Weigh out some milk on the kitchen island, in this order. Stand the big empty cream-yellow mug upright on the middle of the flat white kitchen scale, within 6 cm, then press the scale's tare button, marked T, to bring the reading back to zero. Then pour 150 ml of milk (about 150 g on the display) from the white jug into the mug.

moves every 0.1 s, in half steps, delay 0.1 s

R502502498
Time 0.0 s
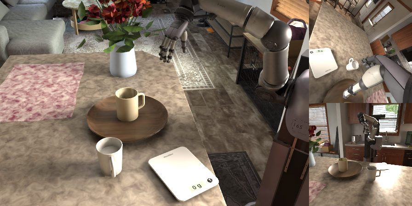C533 R519601482500600500437500422081t513490603i518589604m503590605r489590602e595581472

R500502498
R490504496498498504500
R472508495496498510500
R449514490493496516500
R423520486489496525500e469502522
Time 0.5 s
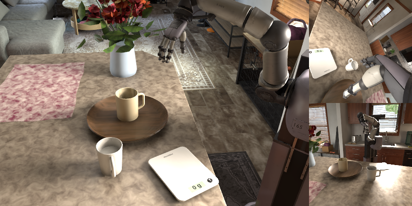C533 R516601482497600499437497422081t513490603i518589604m503590605r489590602e593582472

R399526481484496533500e461502530
R379528478480500539500e454506536
R363528479474504545500e444510541
R349528481468512548500e438516545
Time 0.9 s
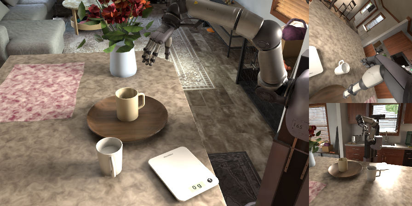C533 R499605478480597490441480422081t513490603i518589604m503590605r489590602e586583477

R341528488464522550500e432520551
R336530502458534548500e431528557
R337536522456546544500e429534562
R344546546454560534500e429540566
